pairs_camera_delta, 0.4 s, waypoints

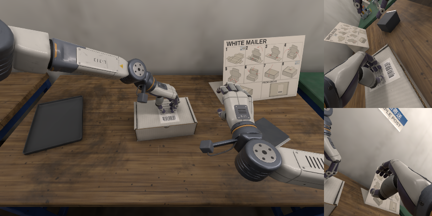R 193 -22 511, 2 -17 99, 0 -99 -17, 50, tips 15 14 124, 21 79 125, 4 79 125, -13 79 122, -27 82 109. L 23 8 635, 7 67 74, -98 18 -8, 21, tips 14 -30 124, 21 -65 126, 4 -65 125, -13 -66 121, -27 -68 110. Base. Head 0 45. Camera 548, 0 -71 -71

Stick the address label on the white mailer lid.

R: position x=+0 y=+0 z=+3 rotation rx=-0.1 ry=+0.0 rz=+0.0 grip=-1 thumb thumb_x=+0 thumb_y=+1 thumb_z=+0 index index_x=+0 index_y=+0 index_z=+0 middle middle_x=+0 middle_y=+0 middle_z=+0 ring ring_x=+0 ring_y=+0 ring_z=+0 | L: position x=+1 y=+3 z=-7 rotation rx=-0.4 ry=+0.0 rz=+0.2 grip=+2 thumb thumb_x=+1 thumb_y=+2 thumb_z=+1 index index_x=+0 index_y=+0 index_z=+0 middle middle_x=+0 middle_y=+0 middle_z=+0 ring ring_x=+0 ring_y=+0 ring_z=+0 little little_x=+0 little_y=-1 little_z=+0 | base forward=+0 left=+0 turn_left=+0.0
